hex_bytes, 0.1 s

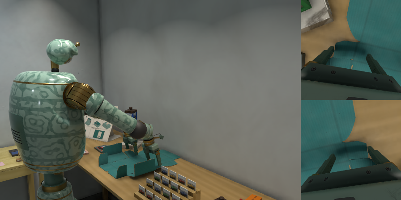R 15 655 1580, 22 97 5, 59 -9 -80, 100. L -135 656 1783, 10 98 19, 59 10 -80, 100. Base. Camera 1459, 0 17 99, 100 1 0

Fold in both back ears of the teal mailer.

7E582487788D7F581D1807E67DD87C7717FE7E4174800800800
